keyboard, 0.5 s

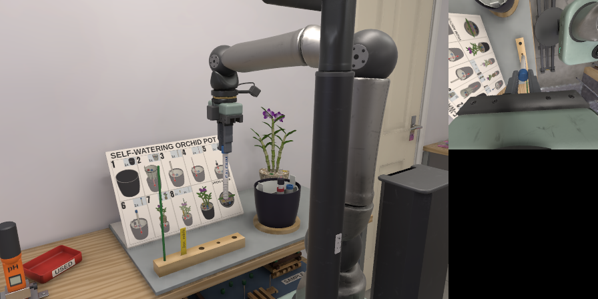R -2 235 920, -1 100 0, 46 0 -89, 19. Base. Camera 562, 0 25 97, 100 2 0

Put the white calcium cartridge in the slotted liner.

> d121 r5 w58 e1 x19
